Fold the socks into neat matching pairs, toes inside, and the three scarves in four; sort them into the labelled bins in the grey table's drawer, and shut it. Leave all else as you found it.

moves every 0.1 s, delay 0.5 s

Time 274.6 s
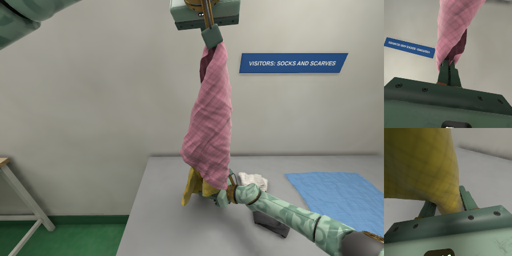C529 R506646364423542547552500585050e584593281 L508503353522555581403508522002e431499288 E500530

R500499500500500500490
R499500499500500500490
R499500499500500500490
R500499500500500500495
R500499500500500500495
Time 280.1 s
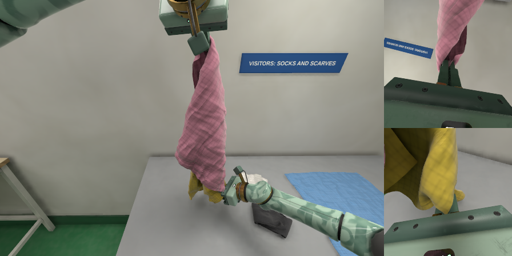C529 R516638361424543549554500584002e598585278 L502506352522555581403508522002e424501288 E500530

R517476493500501500500 L484508499
R516475493 L483507499
R517474493500501500500 L482508499500500499500
R516474494500502500500 L482509499500501498500
R515473494500503500500 L482510499500501498500
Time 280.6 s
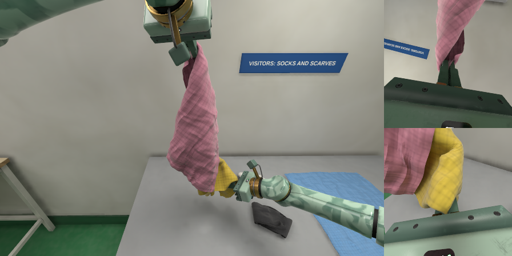C529 R526627357425542551556500583002e610576275 L494510352522555581403508521002e416504288 E500530

R515473494500503500500 L481510498500501498500
R516473494500502501500 L481511497500501498500
R515472494500502501500 L481511497500501497500
R514472494501502500500e510475489 L480512497
R513472494501502500500e508476490 L479511497500501498500
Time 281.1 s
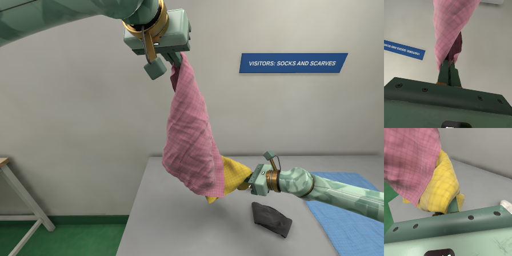C529 R535613354427543553559500581002e619563270 L485515352524554581403509522002e405509287 E500530

R513472494500502500500e508479488 L480512497500501498500
R512473494499502500500e507483488 L480512497500501498500
R511473495500502500500 L480512497500501498500
R511474495500502500500 L481512496500501498500
R510474495500502500500 L481512496500501498500
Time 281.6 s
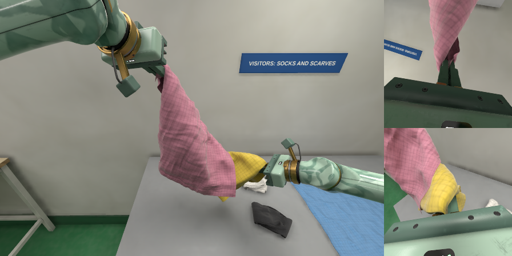C529 R544598351430542557563500578002e625550263 L474521351527553580404513524002e393517283 E500530

R509475496500502501500 L481511496500501498500
R508477496500502501500 L483511497500501498500
R507478497500502500500 L484511497500501498500
R507479497 L484510497
R506480497500501500500 L485509497500500499500
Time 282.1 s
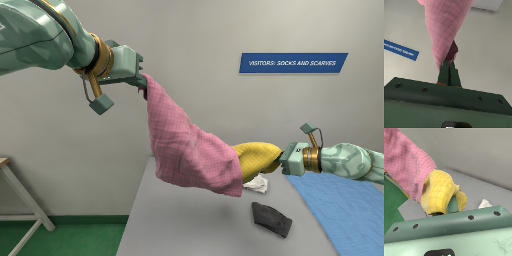C529 R551583348433543560567500575002e629542256 L463528349531552580405517526002e382525278 E500530

R505482497 L487508497500500498500
R504485497500501500500 L488507498
R502491498 L493503499
L498501499
hold
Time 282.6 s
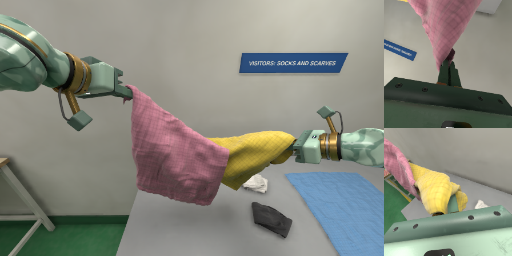C529 R556571347435543563569500572002e631539251 L454534348534550579406520528002e375531271 E500530

L501500500501501500500
R500500500
L499499499
hold
hold
